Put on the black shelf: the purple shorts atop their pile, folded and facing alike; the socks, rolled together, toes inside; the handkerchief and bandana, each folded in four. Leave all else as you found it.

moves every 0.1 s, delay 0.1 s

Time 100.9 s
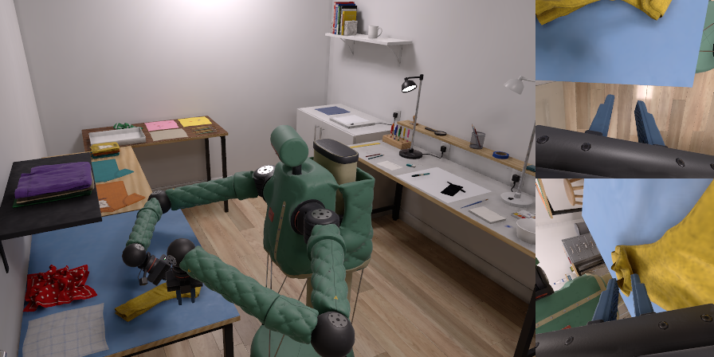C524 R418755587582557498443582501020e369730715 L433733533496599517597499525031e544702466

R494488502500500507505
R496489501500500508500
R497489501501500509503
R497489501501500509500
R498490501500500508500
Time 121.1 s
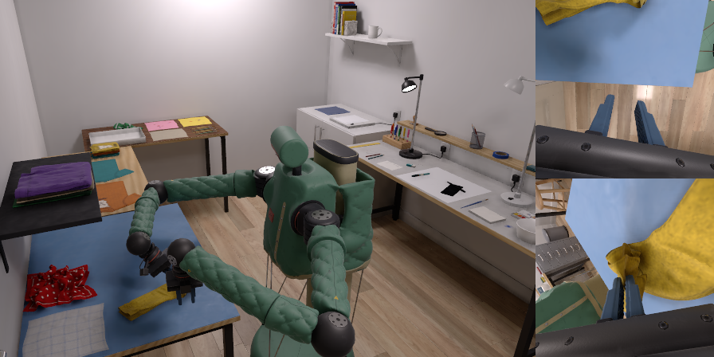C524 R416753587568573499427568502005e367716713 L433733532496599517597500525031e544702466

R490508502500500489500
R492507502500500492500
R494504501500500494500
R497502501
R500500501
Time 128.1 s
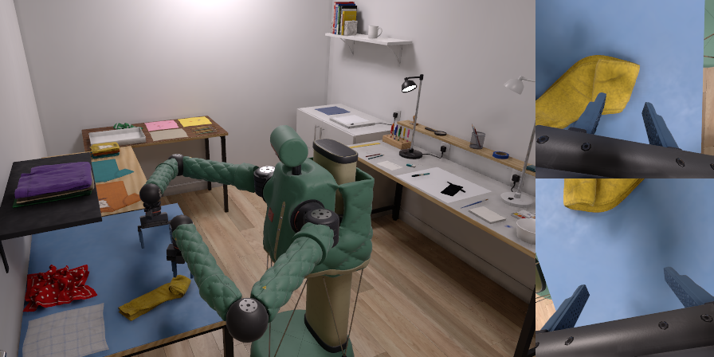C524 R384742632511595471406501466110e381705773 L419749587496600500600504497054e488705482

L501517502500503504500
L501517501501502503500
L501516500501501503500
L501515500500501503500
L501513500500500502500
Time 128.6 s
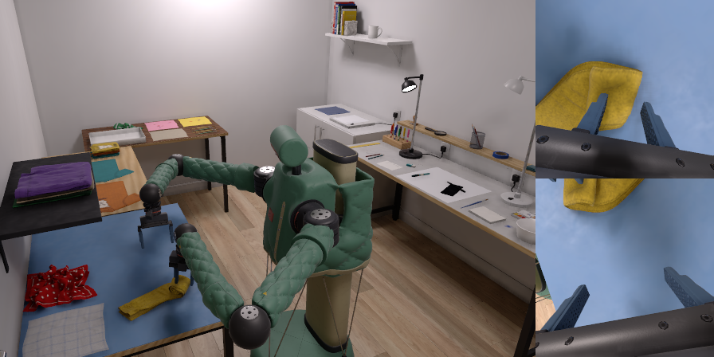C524 R384742632511595471406501466110e381705773 L418758588489599501599511493049e490711481

L501509500500500502500
L501505499
hold
L501499500
hold
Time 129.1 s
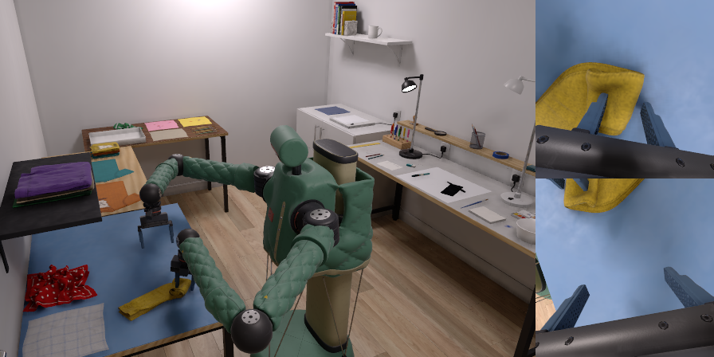C524 R384742632511595471406501466110e381705773 L418762588486599501599514492049e491714481

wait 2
L501500500
L501501500
hold
L501501499
hold
L501501500500500500488
hold
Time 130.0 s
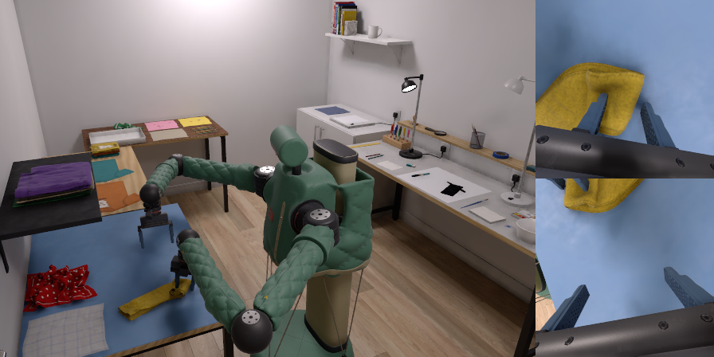C524 R384742632511595471406501466110e381705773 L418763588486599501599514492049e491714481

hold
hold
hold
hold
L501501499500500499490
L501501499500500499490
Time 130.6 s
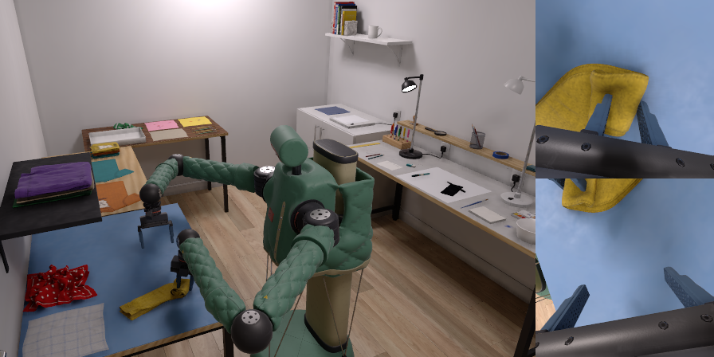C524 R384742632511595471406501466110e381705773 L418763588486599501599514492029e491714481

L501502500500500499497
hold
hold
hold
L502501499500500500490
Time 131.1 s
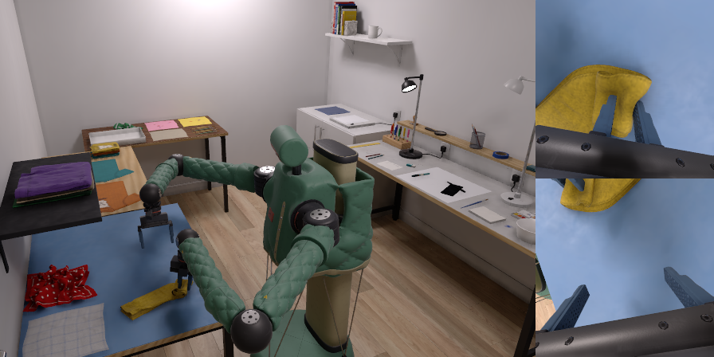C524 R384742632511595471406501466110e381705773 L418763589486599501599514492025e491714481

L502501499500500500490
L502502500500500499496
hold
hold
hold
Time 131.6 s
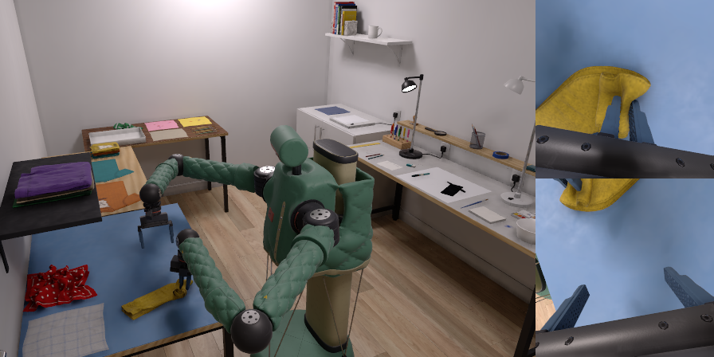C524 R384742632511595471406501466110e381705773 L418763589486599501599514492013e491714481

L502502499500500499493
L502502499500500499493
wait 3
L502501500
L502502500500499500500
hold
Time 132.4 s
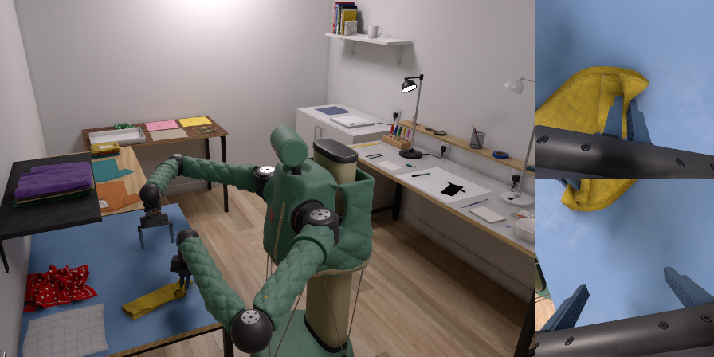C524 R384742632511595471406501466110e381705773 L418763589486599501599514492008e491714481

hold
hold
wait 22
L501498500500500497500
L501494500500499494500
L500489500500497492500
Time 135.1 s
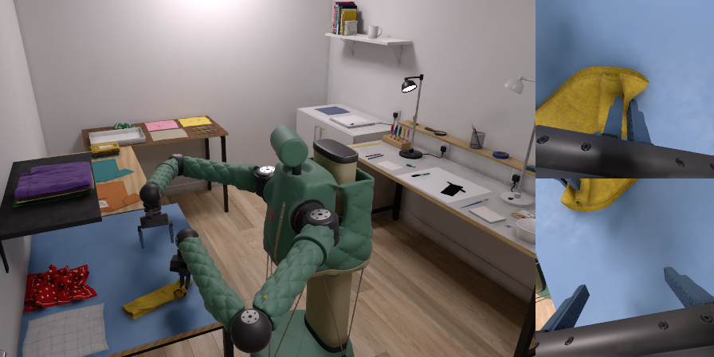C524 R384742632511595471406501466110e381705773 L418762589488599501599512493008e490714481

L500486501500496490500
L499485501500495490500
L498487500500495490500
L497489500500494490500
L496489500501493491500
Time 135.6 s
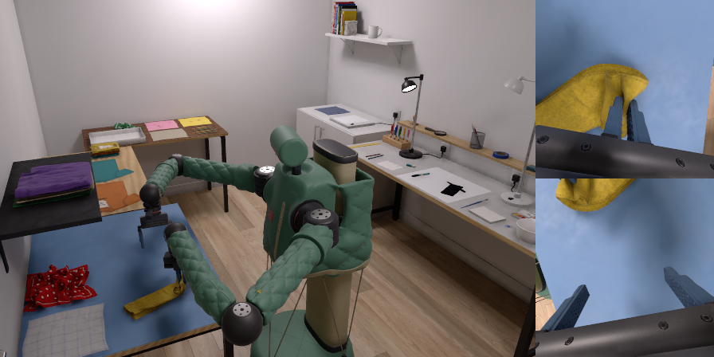C524 R384742632511595471406501466110e381705773 L417756589506600501600494501008e484710484

L496489500501493491500
L495490499501493491500
L495492499500493491500
L495493499500493491500
L496495499501493491500e491499506
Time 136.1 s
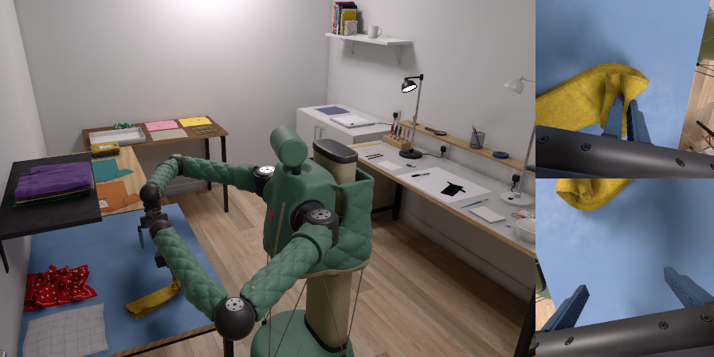C524 R384742632511595471406501466110e381705773 L414751589523597504596477514008e479708487

L496496498501493492500
L496497497502492492500
L496498497503492492500
L495499497503492492500
L495499497503492492500
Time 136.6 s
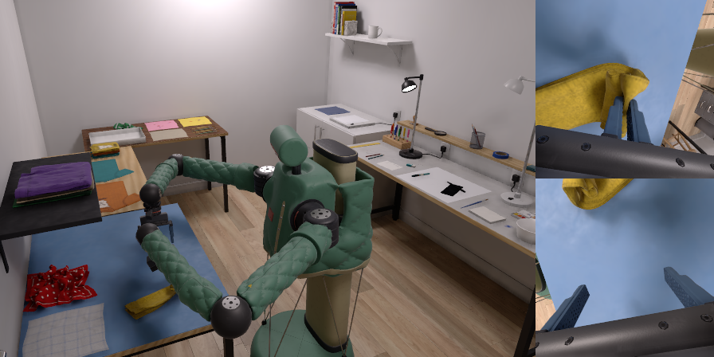C524 R384742632511595471406501466110e381705773 L411750588537592511589462525008e476708489

L495499496503493492500
L495498496503493492500
L496499496503492492500
L496499496503492492500
L495499495503492492500
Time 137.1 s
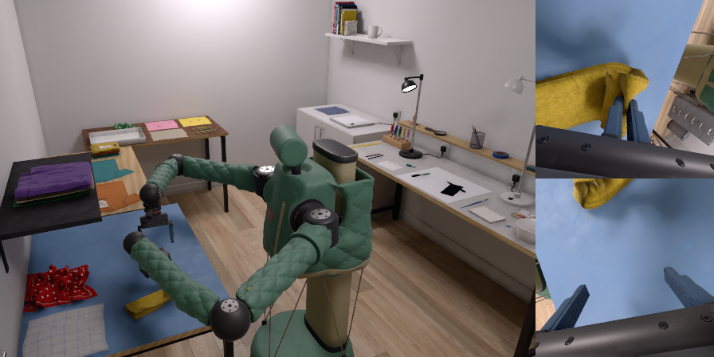C524 R384742632511595471406501466110e381705773 L408750586548585523577447535008e476711490

L495499495503493493500
L495500495503493493500
L495500495504493492500
L495502495505493492500
L495503494505493493500e499509502
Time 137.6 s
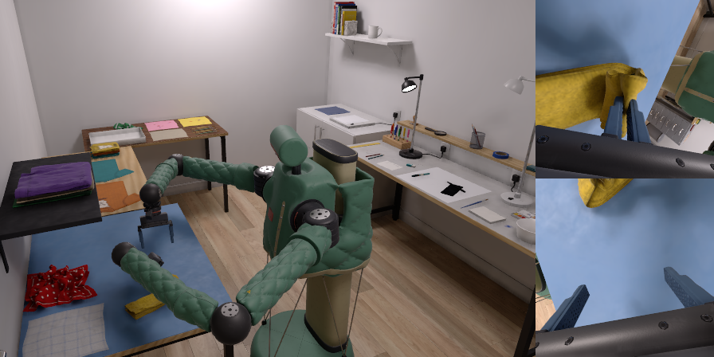C524 R384742632511595471406501466110e381705773 L404751583556575535564434540008e476715490

L495504493505493493500
L495505493505493493500
L495507492505493493500
L495506492505493493500
L496505493505494494500
